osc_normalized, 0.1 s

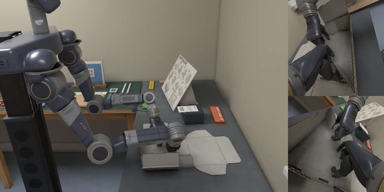R 522 -74 10, 2 3 -100, 7 100 3, 40, tips 10 11 115, 15 88 119, 6 43 74, -10 40 66, -21 39 60. L 465 33 10, -12 -6 -99, -38 93 -1, 29, tips 16 -16 107, 16 -78 108, 6 -43 74, -10 -40 66, -22 -39 60. Base. Camera 353 -1031 749, 6 91 -40, 100 -9 -5

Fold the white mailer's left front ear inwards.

[0.000, 0.000, 0.000, 0.000, 0.000, 0.000, 0.14, 0.008, -0.001, -0.004, 0.000, 0.000, 0.000, 0.000, 0.000, 0.000, 0.000, 0.000, 0.000, 0.000, 0.000, 0.000, -0.061, -0.037, -0.003, -0.024, 0.013, -0.151, 0.38, 0.000, 0.000, 0.000, 0.000, 0.000, 0.000, 0.000, 0.000, 0.000, 0.000, 0.000, 0.000, 0.000, 0.000, 0.000, 0.000, 0.000, 0.000]
